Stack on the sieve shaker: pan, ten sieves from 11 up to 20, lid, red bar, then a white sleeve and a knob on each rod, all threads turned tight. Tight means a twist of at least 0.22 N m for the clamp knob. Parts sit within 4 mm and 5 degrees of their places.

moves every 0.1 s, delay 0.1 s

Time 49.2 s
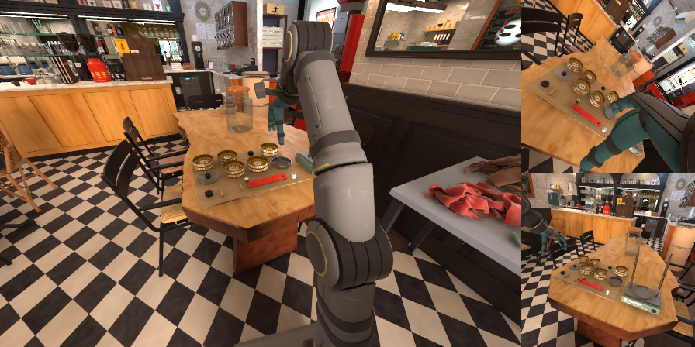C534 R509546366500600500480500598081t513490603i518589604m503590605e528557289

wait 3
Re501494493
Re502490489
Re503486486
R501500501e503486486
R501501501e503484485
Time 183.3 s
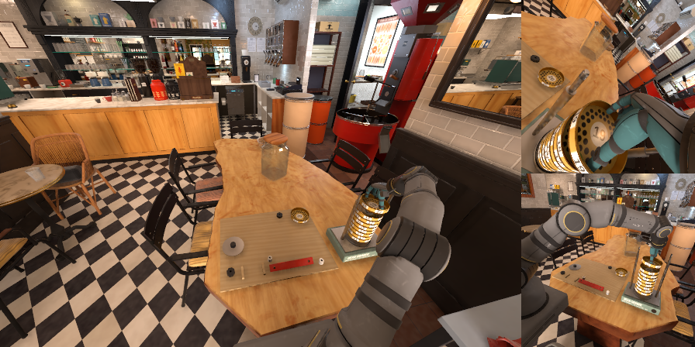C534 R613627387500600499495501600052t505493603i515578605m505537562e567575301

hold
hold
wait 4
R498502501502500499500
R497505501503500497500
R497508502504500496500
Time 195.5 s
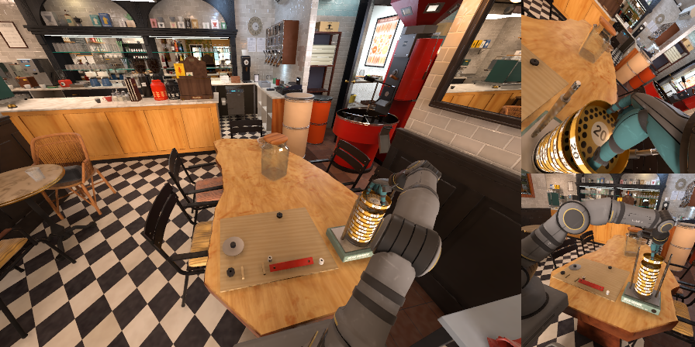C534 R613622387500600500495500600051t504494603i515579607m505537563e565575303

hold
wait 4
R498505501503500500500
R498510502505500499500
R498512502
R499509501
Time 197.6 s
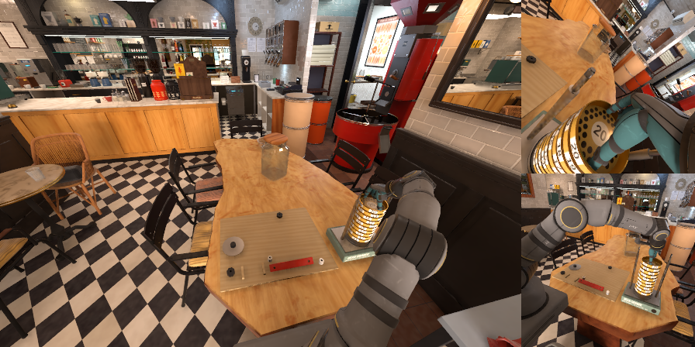C534 R613628387501600505495496600051t504494604i515580606m505537563e565573301

R499499501t508511501i498492499
R499497500t503511500i499490499
R500488499t501510500i499490500
R501477494t501510500i500490500
R501475477t500510500i500495500
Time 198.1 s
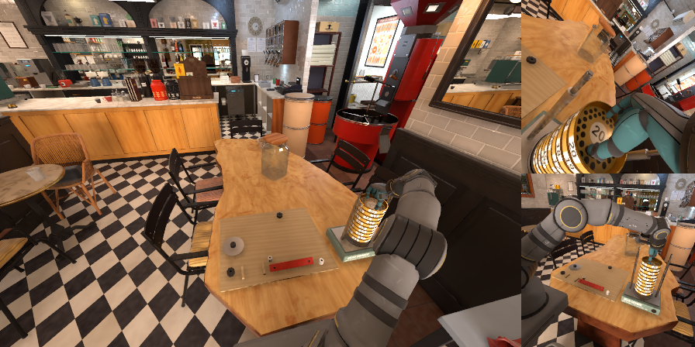C534 R613626387501600504495496600032t512507605i513568605m505537563e565573301

R499479457t500498500
R490490443500499501500t501511498i502485497m500500498
R477498441500498501500t500500499i500498500m500500499
R460508451t500504500
R447514464499499500500m500500501
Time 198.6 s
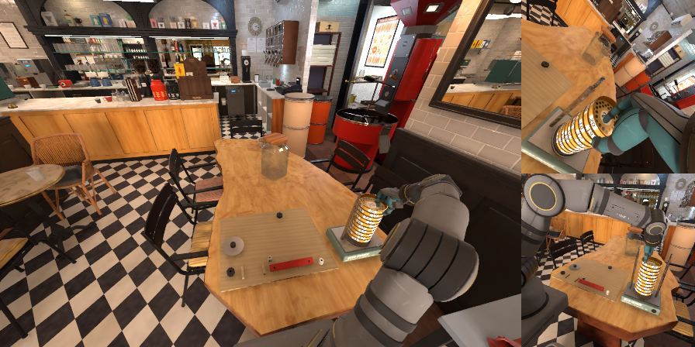C534 R609620368500600505494495600018t513516604i514558605m505537562e558563290

R439520482
R435524496
R435526506
R435526509498500500500
R435525511
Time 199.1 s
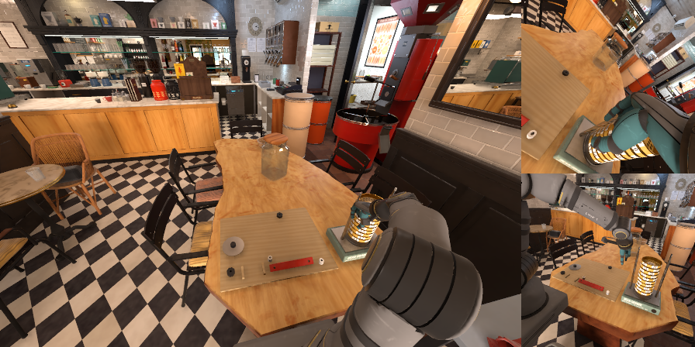C534 R580630363501600504494496600020t513516605i513562605m505537563e541554278

R435525511499499500500
R436526511499498501500
R436526511499496501500
R437526511499495500500
R436525511499494500500
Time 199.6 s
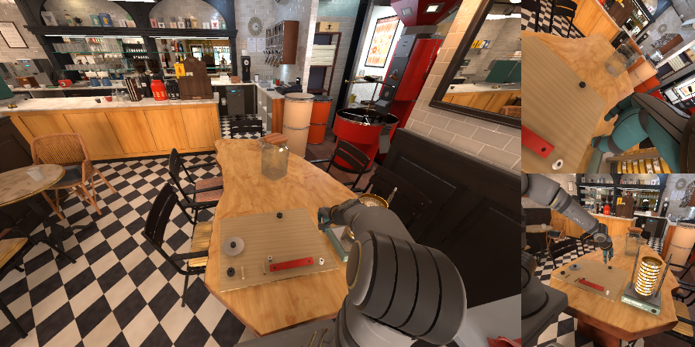C534 R556640367500600503491497600020t513516605i513562605m505537563e537554277

R436526511499492500500
R435525511500490500500
R436525512500489500500
R436525511500488500500
R436525512499487501500
